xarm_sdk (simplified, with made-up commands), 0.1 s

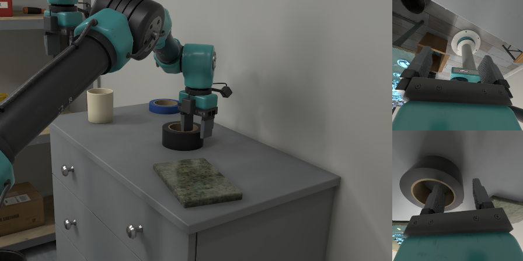R 778 -5 901, 0 0 -100, -1 -100 0, 56. L 558 259 1094, 0 0 -100, 0 -100 0, 94. Camera -162 -776 1299, 73 60 -31, 64 -76 4
right.set_servo_cartesian([778.4, -4.8, 900.6, 179.9, 0.1, -0.3])
right.set_gripper_position(508)
left.set_servo_cartesian([557.5, 259.4, 1093.7, 180.0, 0.0, 0.0])
left.set_gripper_position(850)

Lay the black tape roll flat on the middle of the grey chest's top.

right.set_servo_cartesian([778.2, -4.4, 883.9, 179.9, 0.0, -0.3])
right.set_gripper_position(417)
left.set_servo_cartesian([557.8, 259.5, 1093.6, 180.0, 0.0, 0.0])
